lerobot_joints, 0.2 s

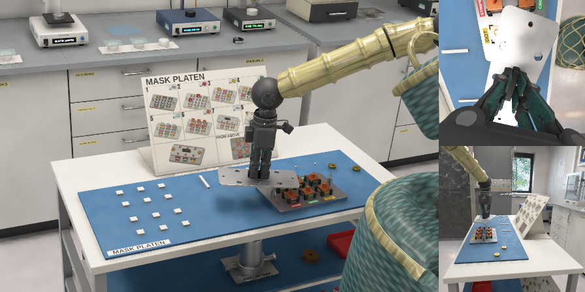R joints 133 22 47 107 -54 -60 -5, 694 -36 112, 1 1 -100, -90 43 0, 12. Torso joints 572. Camera -551 823 963, 77 -45 -46, -48 -88 6
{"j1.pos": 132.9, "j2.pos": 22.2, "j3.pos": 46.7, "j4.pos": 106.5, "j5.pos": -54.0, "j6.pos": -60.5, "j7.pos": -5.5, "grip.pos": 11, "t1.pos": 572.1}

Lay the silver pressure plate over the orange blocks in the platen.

{"j1.pos": 133.7, "j2.pos": 28.6, "j3.pos": 46.0, "j4.pos": 109.4, "j5.pos": -56.9, "j6.pos": -62.4, "j7.pos": -16.0, "grip.pos": 0, "t1.pos": 572.8}
